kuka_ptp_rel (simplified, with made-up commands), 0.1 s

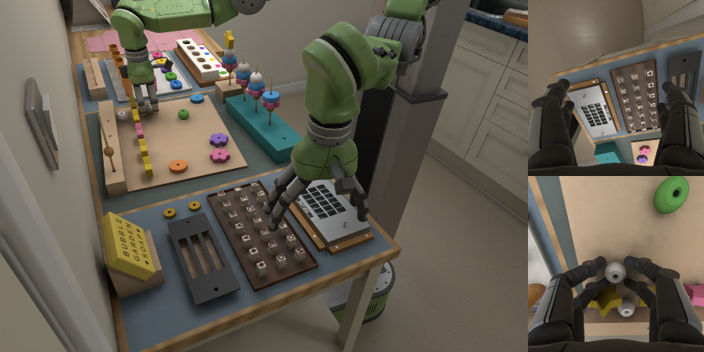R joints 4 9 45 32 147 105 50, 567 -232 29, -1 1 -100, -4 100 1, 24, tips 19 -21 146, 18 19 146, -18 19 146, -18 -19 146. L joints 40 -33 77 66 125 142 -106, 347 424 148, 0 0 -100, 98 -18 0, 126, tips 18 74 147, 18 -74 147, -18 -74 147, -18 74 147. Torso joints 842. Base. Camera 581 799 576, -27 -72 -64, -94 34 2

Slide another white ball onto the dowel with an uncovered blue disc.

R: PTP_REL {A1 0.06, A2 -0.06, A3 0.07, A4 0.03, A5 -0.03, A6 0.06, A7 -0.09}
R: GRIP(28.8)
